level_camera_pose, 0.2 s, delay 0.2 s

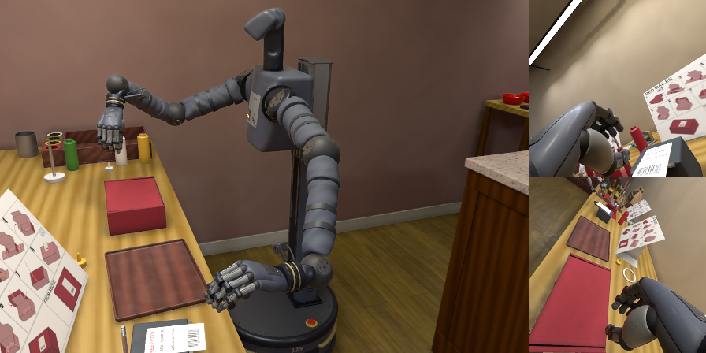R -489 485 1447, 0 100 0, 0 0 -100, 25, tips 15 27 125, 21 67 125, 4 67 125, -13 67 121, -27 70 109. L -81 547 714, -78 52 -36, 41 85 33, 29, tips 15 -25 124, 21 -69 125, 4 -69 125, -12 -69 122, -28 -71 109. Base. Camera 1480, 1 37 93, 100 -2 0
R378621612500600500500500400025t500500500i500500500m500500500r500500500l500500500 L480637428422552464541585533029t500500500i500500500m500500500r500500500l500500500 B500500500

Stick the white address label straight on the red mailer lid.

R378631612500600500500500400025t500500499i500500499m500500499l500499500 L480646428422552464542585533029t500500501
